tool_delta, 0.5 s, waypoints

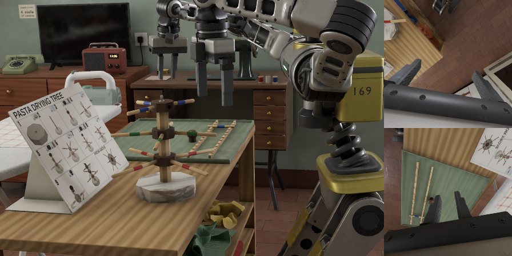R -90 314 1966, -9 99 10, -95 -5 -30, 29. L 36 256 1312, 0 100 0, 40 0 -92, 110. Base. Camera 1391, -1 24 97, 100 4 0

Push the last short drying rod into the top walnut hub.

R409454546503504574500 L500500500500500500500 B500500500
